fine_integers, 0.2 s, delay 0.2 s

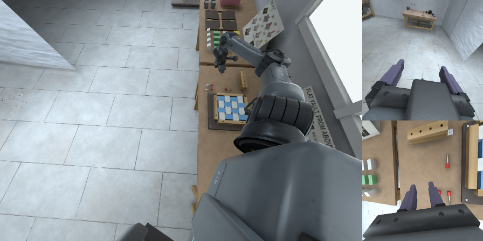R 236 -804 165, -20 -41 -89, -53 81 -26, 31. L 566 425 578, 88 31 -35, 32 -95 -2, 94. Base. Head -62 69. Camera 186 -49 875, 17 -32 -93, -88 -47 0
23650,-80410,16473,7248,-26931,5125,3145,56614,42524,57769,-23971,-3804,-16575,9400,0,0,0,-10828,11999

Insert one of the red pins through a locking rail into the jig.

20603,-80879,13523,6341,-27249,4123,3145,56623,42508,57791,-23968,-3807,-16576,9400,2,7,-1,-10821,12000
